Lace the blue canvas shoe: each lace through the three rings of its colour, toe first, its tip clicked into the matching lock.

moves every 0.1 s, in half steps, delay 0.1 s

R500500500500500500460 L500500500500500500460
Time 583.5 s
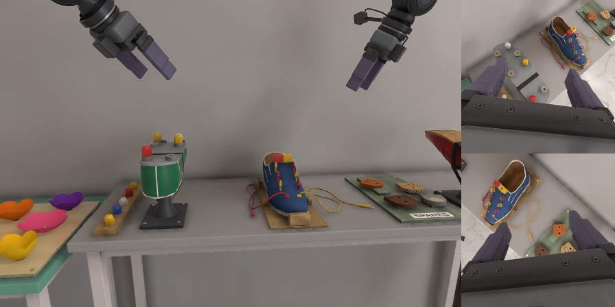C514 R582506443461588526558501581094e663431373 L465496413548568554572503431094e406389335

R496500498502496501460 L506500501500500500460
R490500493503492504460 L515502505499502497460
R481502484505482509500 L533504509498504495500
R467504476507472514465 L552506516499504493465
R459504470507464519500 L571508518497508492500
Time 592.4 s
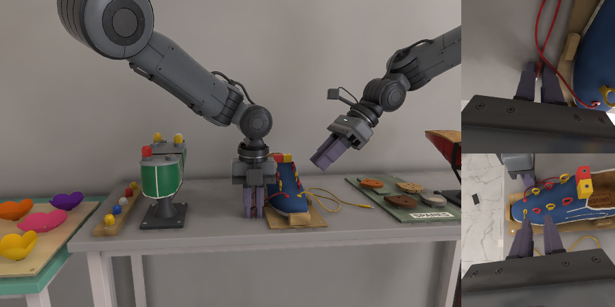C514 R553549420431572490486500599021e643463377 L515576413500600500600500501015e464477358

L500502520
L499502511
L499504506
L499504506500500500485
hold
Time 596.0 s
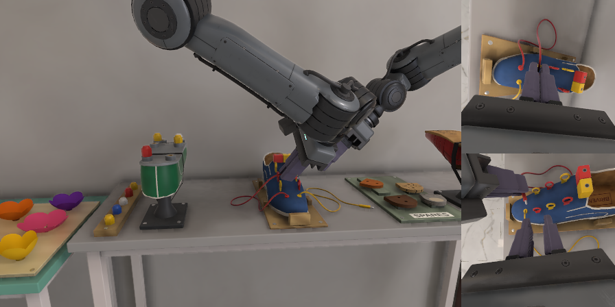C514 R553549420431572490486500599021e643463377 L533554413458577548496446584005e483473372

L491514514
L494508508
hold
hold
L504504502499502497500
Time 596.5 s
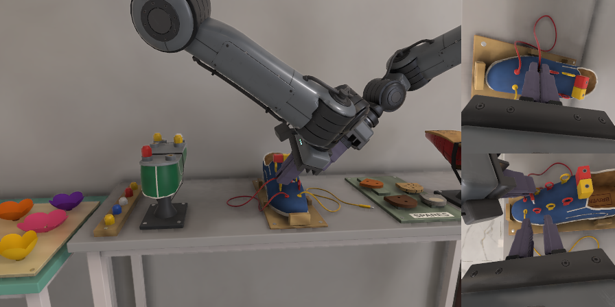C514 R553549420431572490486500599021e643463377 L531555415458577548496445584005e483474371

L508508506500502496500
L510510507502502492500
L515508507500500491500
L514508504500498491500
R500502500500498500492 L514506502501496489500
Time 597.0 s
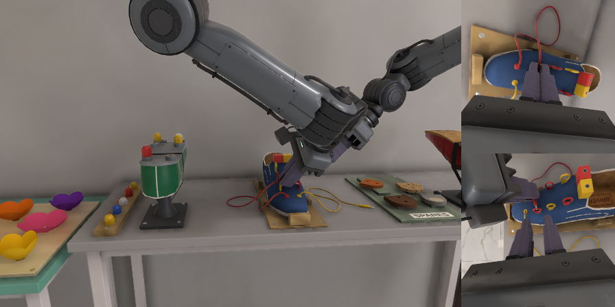C514 R553549420431572490486500599021e643463377 L534558417464580548492446584005e483476367

R494510499501494498500e494494517 L512506503502498486500
R489520499502492496500e487490533 L510506502504500482500
R485534500502488496500e474486547 L505506503505500480500
R485542500501484494500e461486555 L504506500503502479500
R485534500501488494500e464492540 L504504502504502478500
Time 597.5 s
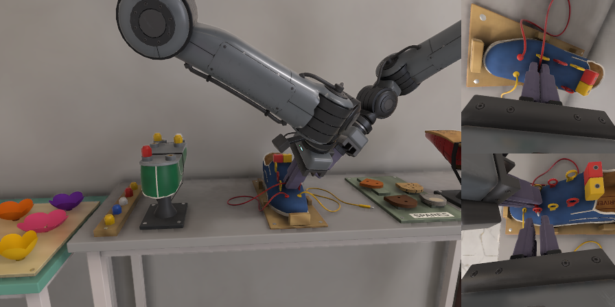C514 R550556420435574484476500597013e637461387 L537559417477584550482446582005e478478360

R487522499502494496500e476496524 L504504502504502478500
R491518496501496498500 L504504500504502482500
R490514498 L504504500504500486500
R490510498 L502502501502500492500
R493510497e492500507
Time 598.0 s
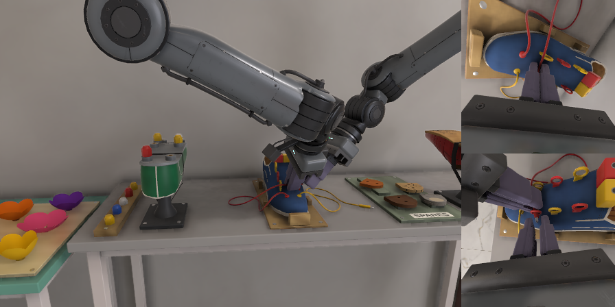C514 R546561419437575482473500596013e631461390 L538560417491584553475447581005e472479354

hold
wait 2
R501500498500500500488
R500500500
hold
hold
